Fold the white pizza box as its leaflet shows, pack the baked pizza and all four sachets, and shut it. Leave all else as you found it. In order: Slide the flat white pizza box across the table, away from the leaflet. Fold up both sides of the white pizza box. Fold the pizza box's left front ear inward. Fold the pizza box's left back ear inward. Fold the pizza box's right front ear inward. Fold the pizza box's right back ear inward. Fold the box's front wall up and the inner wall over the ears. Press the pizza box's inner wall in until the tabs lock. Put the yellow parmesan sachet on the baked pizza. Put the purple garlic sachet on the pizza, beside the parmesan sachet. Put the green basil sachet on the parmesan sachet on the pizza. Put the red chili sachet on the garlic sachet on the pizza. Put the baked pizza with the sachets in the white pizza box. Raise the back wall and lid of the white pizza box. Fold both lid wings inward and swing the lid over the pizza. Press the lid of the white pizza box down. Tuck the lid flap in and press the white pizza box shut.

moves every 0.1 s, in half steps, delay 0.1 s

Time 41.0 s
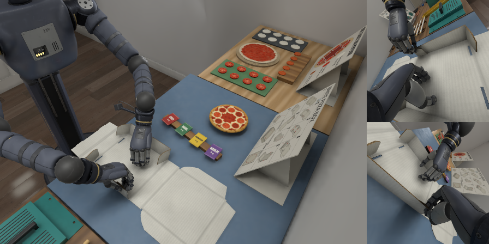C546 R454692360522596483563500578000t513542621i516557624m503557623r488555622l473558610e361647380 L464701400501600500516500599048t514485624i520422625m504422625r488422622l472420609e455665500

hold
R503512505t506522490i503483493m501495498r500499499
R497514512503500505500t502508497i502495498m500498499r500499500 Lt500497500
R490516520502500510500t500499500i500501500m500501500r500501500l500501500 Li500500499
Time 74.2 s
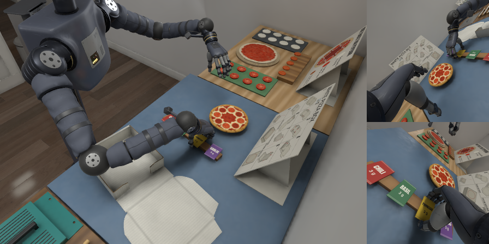C546 R522699421500600500565500576063t516508624i521586625m504586625r487586622l473583609e439661366 L544667495513593467466536587096t515512623i521395624m504393625r487393622l472396602e472659576

Rt499512499
R500494500
R500468500500502500500
R506442504
R527440520
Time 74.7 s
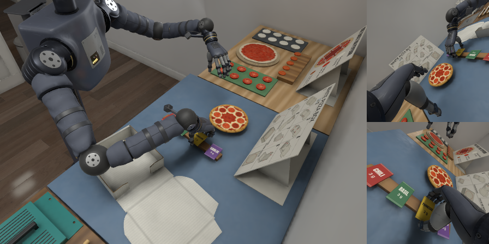C546 R523695421500600500566500575064t515508624i521586625m504586625r487586622l473583609e439660365 L544667495513593467466536587096t515512623i521395624m504393625r487393622l472396602e472659576

R553454539
R579478556
R596496568
R602502572
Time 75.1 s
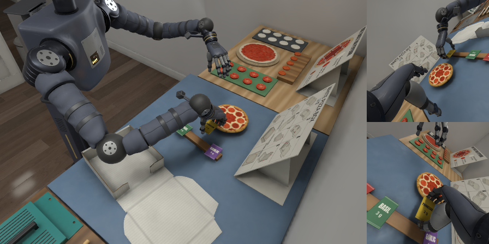C546 R536687430499600500565500576064t515508624i521586625m504586625r487586622l473583609e451656373 L544667495513593467465536587096t515512623i521395624m504393625r487393622l472396602e472659576

R599502571
R589502563
R578502554
R565502545t501513500
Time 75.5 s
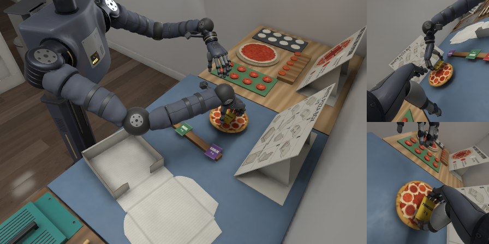C546 R557687445499600500565501576063t515508624i521586625m504586625r487586622l473583609e468648395 L544668495513593467466536587096t515512623i521395624m504393625r487393622l472396602e472659576

R537502527
hold
hold
hold
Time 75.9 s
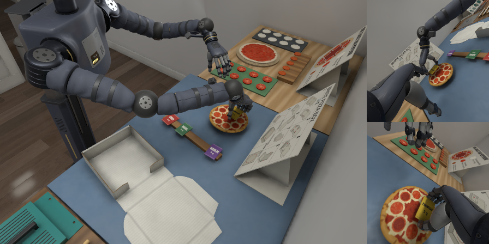C546 R563688450499600500565500576063t516508625i521586625m504586625r487586622l473583609e474641409 L544668495513593467466536587096t515512623i521395624m504393625r487393622l472396602e472659576

hold
hold
R501500502
hold
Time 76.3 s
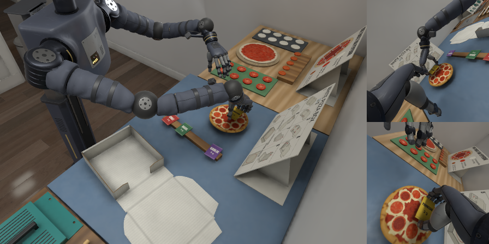C546 R563688450500600500566500576063t516508625i521586625m504586625r487586622l473583609e474642408 L544668495513593467466536587096t515512623i521395624m504393625r487393622l472396602e472659576

hold
hold
hold
R500524491
R500544485t500509500i499495500m500497500
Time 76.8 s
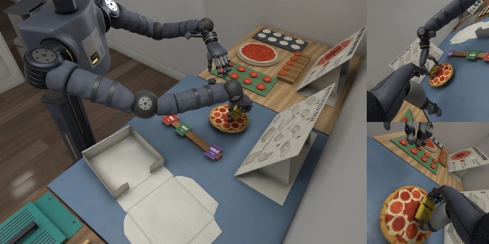C546 R563688450500600500566500576063t516508625i521586625m504586625r487586622l473583609e474642408 L544667495513593467466536587096t515512623i521395624m504393625r487393622l472396602e472659576

R499534489t500503500i500498500m500499500r500499500
R500510496t500499500i500501500m500501500r500501500l500501500
Rt500498500i500502500m500502500r500503500l500503500
Rt500497500i500504500m500504500r500504500l500504500
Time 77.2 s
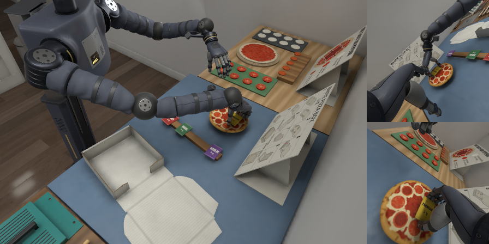C546 R564694448500600500565500576065t516506625i521587625m504587626r487586622l472583609e473643409 L544668495513593467466536587096t515512623i521395624m504393625r487393622l472396602e472659576

Rt500496500i500504500m500504500r500505500l500504500
Rl500506500
Rl500506499
hold
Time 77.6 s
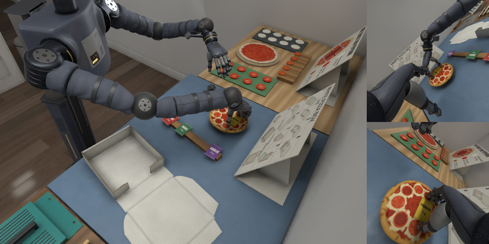C546 R564694447500600500566500576074t516502625i521591625m504591626r487592622l472591609e473643409 L544667495513593467466536587096t515512623i521395624m504393625r487393622l472396602e472659576

Rl500502499
hold
hold
hold
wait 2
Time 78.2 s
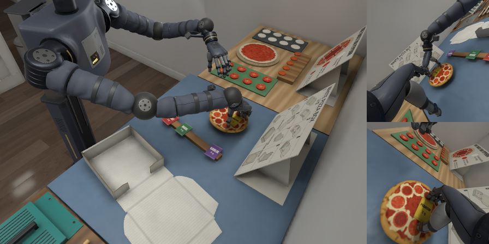C546 R564694448500600500566500576075t516502625i521591625m504591626r487592622l472594607e473643409 L544667495513593467466536587096t515512623i521395624m504393625r487393622l472396602e472659576

hold
hold
R499498498
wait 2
R498500501
R497494499t499498500i500503500m500503500r500503500l500502499
R494464492
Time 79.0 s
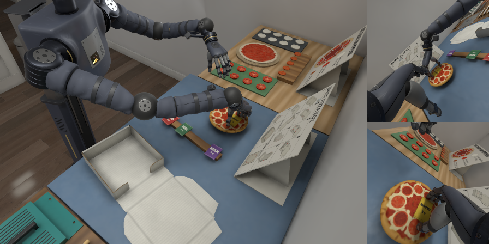C546 R563694447500600500566500576075t516502625i521591625m504591626r487592622l472594607e473644409 L544667495513593467466536587096t515512623i521395624m504393625r487393622l472396602e472659576

R486438475500498500500
R462458438500496500500t500499500e477510416
R442496403500494500500
R432518386501494502500
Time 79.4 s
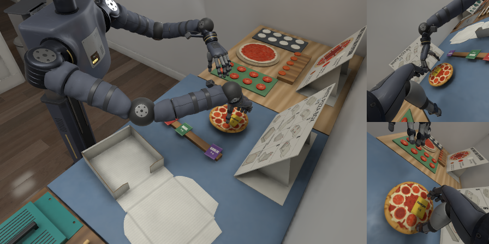C546 R560685441501600500564500577080t515500624i521594625m504594626r487595622l472596606e471644398 L544668495513593466466536587096t515512623i521395624m504393625r487393622l472396602e472659576

R431520384501494502500
R429520385501494502500
R435518393501494502500
R459512435
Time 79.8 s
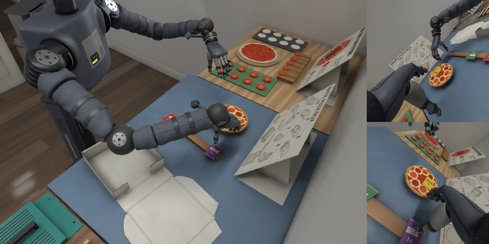C546 R545689416501600500561500579080t515499624i521594625m504594626r487595622l472596606e456652376 L544667495513593467466536587096t515512623i521395624m504393625r487393622l472396602e472659576

R485506478
hold
hold
hold
